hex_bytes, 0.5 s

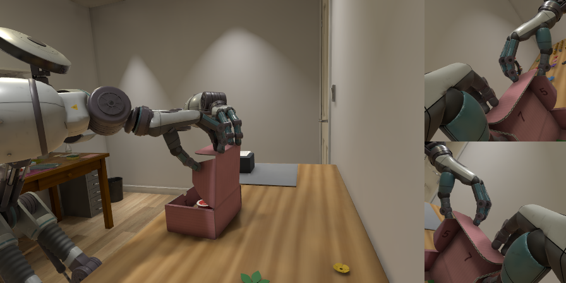R -25 138 651, 49 84 21, 77 -54 35, 52, tips 21 23 154, 29 96 154, 6 95 154. L 43 140 793, 16 85 -51, -22 53 82, 55, tips 21 -22 153, 30 -99 154, 6 -96 155. Base. Camera 351, -1 16 99, 100 6 0

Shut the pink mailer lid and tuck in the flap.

90B6F27E46BA94461D95680080080080080080080080080092A90E7DB93D95E9E9904800800800800800800800800800800800800
